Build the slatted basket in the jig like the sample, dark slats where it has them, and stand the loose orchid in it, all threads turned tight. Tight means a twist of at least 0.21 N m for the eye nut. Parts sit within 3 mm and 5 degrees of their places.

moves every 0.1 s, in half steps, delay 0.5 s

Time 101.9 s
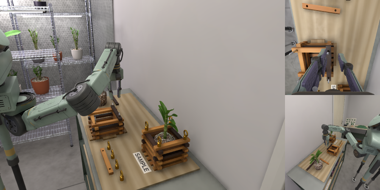C524 R462614501499600500592500539030e446581417

R481550614e497526606
R483558609e491530597
R484566605e488534594
R486574589e490538579
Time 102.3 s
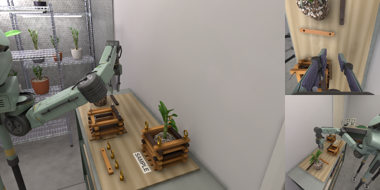C524 R458617526499600500592501539030e449580439

R489580569e493538557
R494572545e499536536
R499550521
R500530506
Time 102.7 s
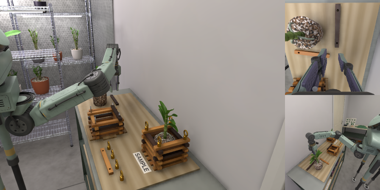C524 R453627549499600499592501539030e448584462

R502514501
hold
hold
R500508500
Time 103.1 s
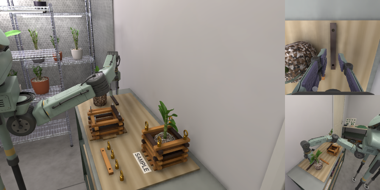C524 R451641564500600500592501539030e446592475

R500516500
R500522500
R500524500
R500522500
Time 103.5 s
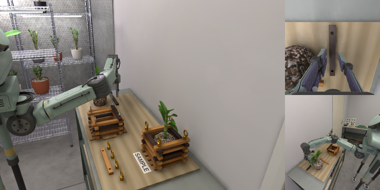C524 R451645565500600500592500539030e447594475

R500516500
hold
hold
R500500500
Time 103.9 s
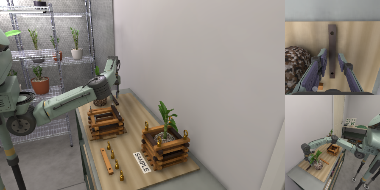C524 R451648565500600500592500539030e447595475

hold
R500500500500500500479
hold
hold
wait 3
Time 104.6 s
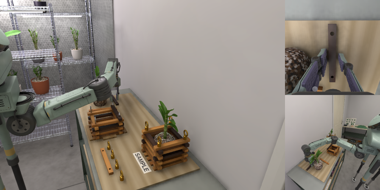C524 R451651565500600500592500539030e448597475

R500496500
R501480498
R500456494e493472497
R504424478
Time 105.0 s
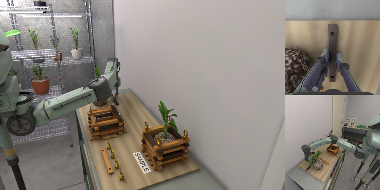C524 R451651565500600500592500539018e448597475

R509404459
R513398432e503450446
R515412414e506452426
R514428399e508460409
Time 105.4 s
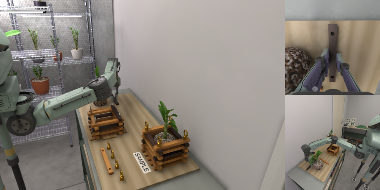C524 R451650565500600500592500539017e448597475

R514440388e507468400
R507452383e505476395
R503458377e499478389
R496466375497500501500e495484387
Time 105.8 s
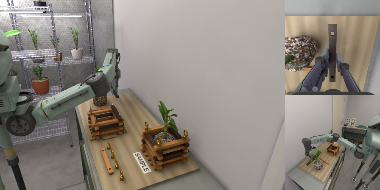C524 R452632557500600501592500539017e447587468

R491472375e489492387
R482478376e483498385
R475486378e478506387
R467490377e472510387
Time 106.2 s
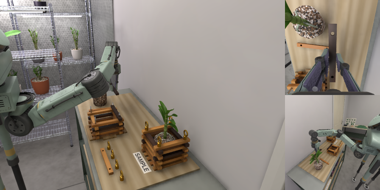C524 R455619536500600501592499539017e448580448

R461496376e465516387
R455504381e462524392
R451512386e458532395
R455522404e462534413
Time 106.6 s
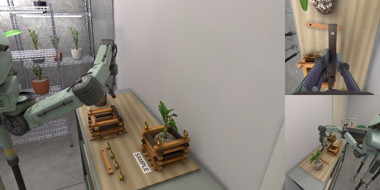C524 R453613510501600501592499539017e446578424

R463530427e468534431
R477528457e476518457
R492518482e482500478
R498508495e490494492
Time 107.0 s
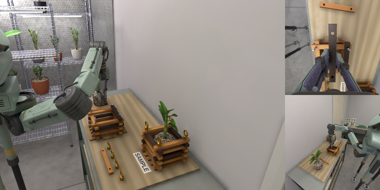C524 R445612485501600501592499539017e439581400

R500504500e495496496
Re498498499
hold
hold
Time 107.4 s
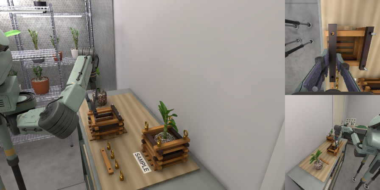C524 R438617470500600500592499539017e432587385

R500502500
R500506500
R499510502
R500512500
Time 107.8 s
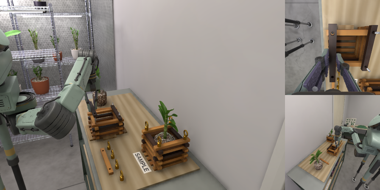C524 R438618469500600500592500539017e431586384

R500514500
R500518500
R500534500
R500548500
R500542500
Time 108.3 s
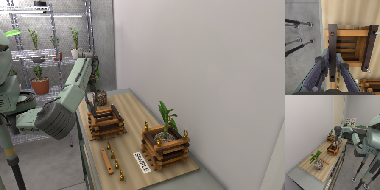C524 R437619469500600500592500539017e431587384

R500524500
R500506500
hold
hold
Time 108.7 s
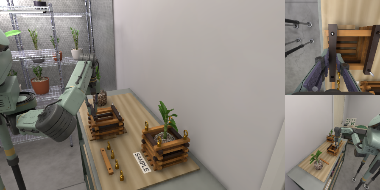C524 R437623469500600500592500539017e432589383

R500502500500498500513
hold
hold
hold
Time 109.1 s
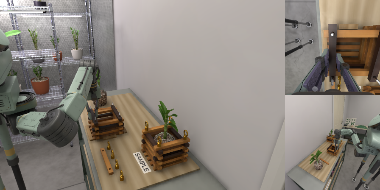C524 R438629469500600500592500539017e432593382

hold
hold
R500490500
R501472498e493482502
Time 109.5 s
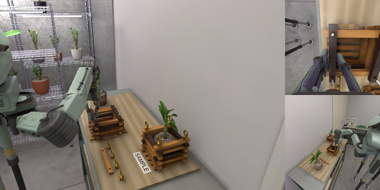C524 R438629469500600500592500540027e432593382

R508454484e479472492
R521446456e453462472
R531450428e443482453
R541462408e432492442
R546478400e426498442
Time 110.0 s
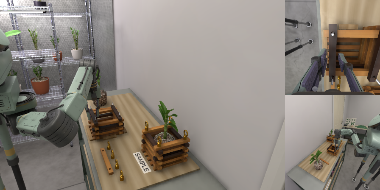C524 R437628469500600500592500540030e432593383

R549490392e414490444
R546502393e426500453
R547512392e427500460
R548528394e437510464
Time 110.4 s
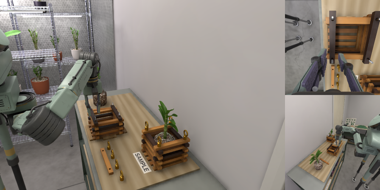C524 R442618459500600501592500540030e424587377

R546542400e440506471
R543560409e452518474
R536578422e469540474
R526588441e483550477
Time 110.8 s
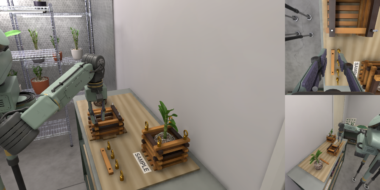C524 R452616438500600501592500540030e409587366

R518592462e489554479
R510576480e492540486
R505556493
R501532498
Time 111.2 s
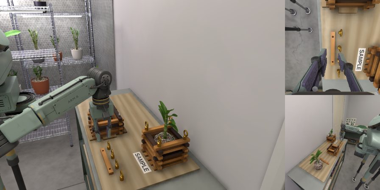C524 R461626417499600501592500540030e397589360

hold
hold
hold
hold
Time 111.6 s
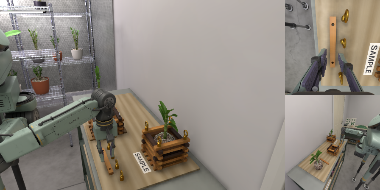C524 R464643410500600501592500540030e394599356

R501506503
R501514503
R501522503
R500524500
R500520500
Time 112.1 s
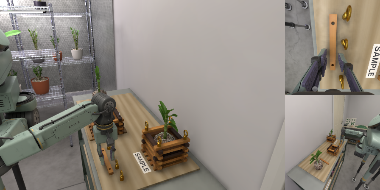C524 R464645410500600500592500540030e394601355

R500514500
R500508500
hold
hold
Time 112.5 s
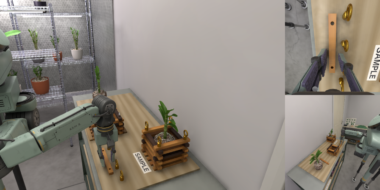C524 R464648410500600500592500540030e394603355

hold
R500498500500500500479
hold
hold
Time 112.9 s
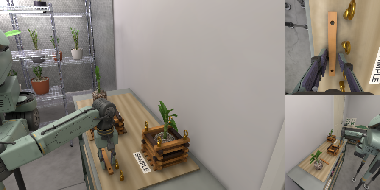C524 R464651410500600500592500540030e394604355

hold
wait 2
R500490500500502500500
R500468500500506500500e499478504
R500438506500522500500e500454511
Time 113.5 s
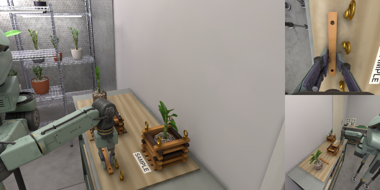C524 R464651410500600500592500540018e394604355

R496412518500548500500e500432517
R492402533500568500500e503418527
R488402549500578500500e507416533
R484416565500580500500e522442532
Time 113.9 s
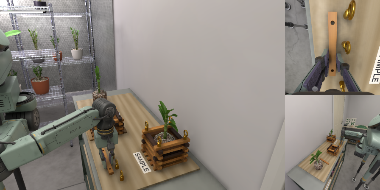C524 R464650410500600500592500539017e394604355

R482432577500580500500e541472528
R479448586500580500500e555488529
R478460594502580501500e567496533
R477472602502582501500e571496539
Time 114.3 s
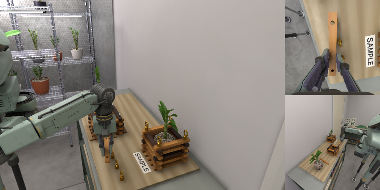C524 R463634413500600500599500511017e394592358

R475486602501580503500e567492544
R475498602502572501500e562488547
R478508592502556501500e560496546
R484512571502536501500e551504536
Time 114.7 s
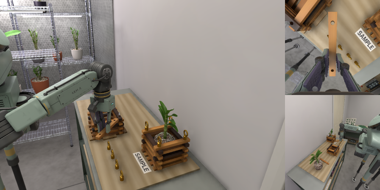C524 R460619428501600499590499456017e401583364

R490512539e529508519
R497508514
R499504502
hold
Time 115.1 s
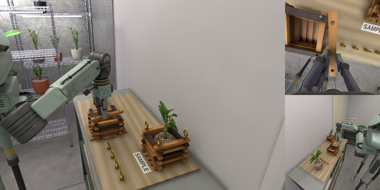C524 R455616449500600499554499416017e415581373

hold
hold
hold
R501502498499502497500
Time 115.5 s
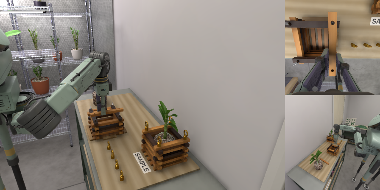C524 R452618459500600500540500408017e422582378

R501508498
R500512500
R500514500
R500516500
R500522500
R500526500
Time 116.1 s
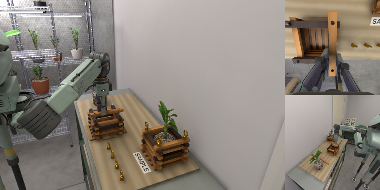C524 R452618459500600500539500408017e422582378

R500524500
R500516500
hold
R500502500
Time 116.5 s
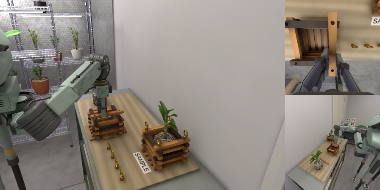C524 R452621459501600499539499408017e422583377

hold
hold
R500500500500500500513
hold
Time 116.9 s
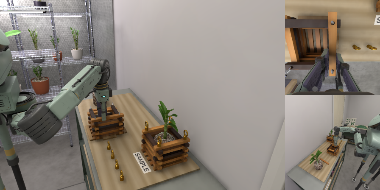C524 R452626459501600499539499408017e423585377

hold
hold
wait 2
R500490500
R499470502
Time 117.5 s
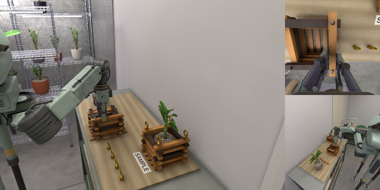C524 R452626459500600499539499408023e423585377

R495454513
R486446531e504460529
R475460557e514456544
R463484582e540476560
R457512599e560498569
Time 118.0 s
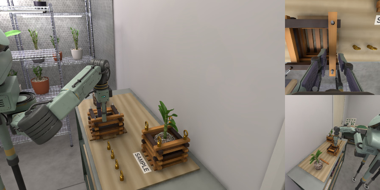C524 R452625459500600499539499408030e423585377

R455530603e571514580
R457540599502500501500e567520578
R457546599506502502500e557518577
R457552597509506504500e557534577
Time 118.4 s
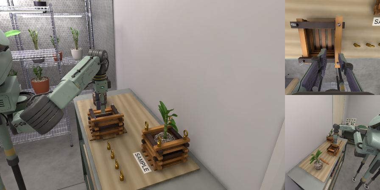C524 R450616465501600500539499408030e424578382

R457554597513510505500e551538570
R459558598515510506500e543536567
R461560594517512506500e542550569
R463560587515510506500e538554563
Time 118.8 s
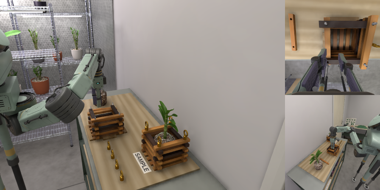C524 R441620486501600499539499408030e437579398

R466560579516510504500
R476546559512508502500
R485530535
R495516513
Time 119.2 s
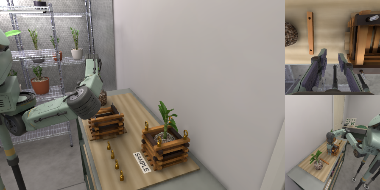C524 R432631506498600506534507406030e447585414

hold
hold
R502500501
hold
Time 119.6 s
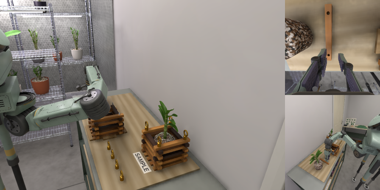C524 R425642521496599515527516405030e453593426

R500504500
R498510499
R497518501
R499522504
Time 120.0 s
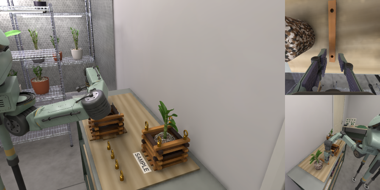C524 R424644523495599516526517405030e453594427

R499522504
R499518504
R499512502
hold
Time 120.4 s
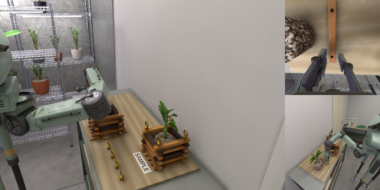C524 R424645523495599516527517405030e454594427

hold
hold
R500500500500500500479
hold
